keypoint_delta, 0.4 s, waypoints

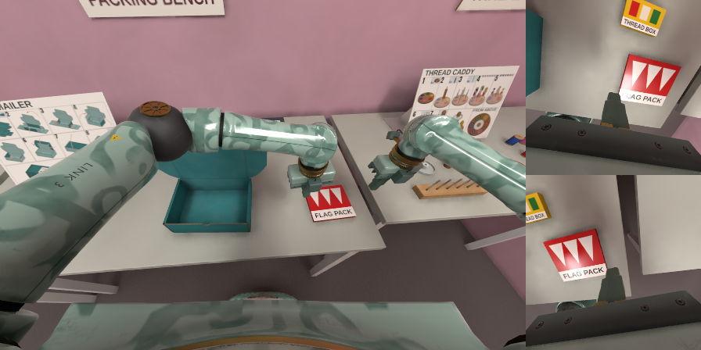R 349 460 303, -7 100 0, 99 7 13, 0. L 132 460 278, 9 100 2, 99 -9 12, 0. Base. Head 0 53. Camera 1375, 0 80 60, 100 0 0

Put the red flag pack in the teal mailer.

R491552500496500499505501500 L506550502505501501496501500 B500500500
